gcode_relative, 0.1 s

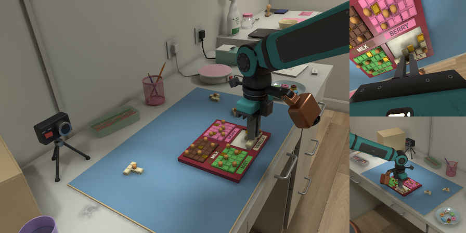R 564 -222 50, 0 0 -100, -10 -100 0, 10. Camera 261 430 527, 59 -64 -50, -77 -64 -9

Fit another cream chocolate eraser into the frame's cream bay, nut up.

G91 G1 X0.1 Y0.0 Z-3.2 A0.0 B0.0 C0.0 S0.1
